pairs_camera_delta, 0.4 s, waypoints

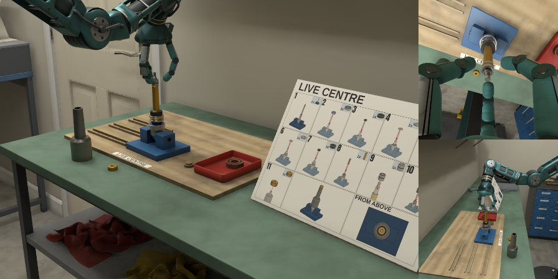R -149 -174 1520, 1 95 33, 59 26 -77, 42, tips 0 -29 152, 25 15 153, -25 14 152. Camera 552, -1 -95 -32

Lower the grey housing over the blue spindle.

position x=-19 y=-37 z=-17 rotation rx=-0.2 ry=+1.1 rz=+0.3 grip=+1 thumb thumb_x=+0 thumb_y=+0 thumb_z=+0 index index_x=+0 index_y=+0 index_z=+0 middle middle_x=+0 middle_y=+0 middle_z=+0
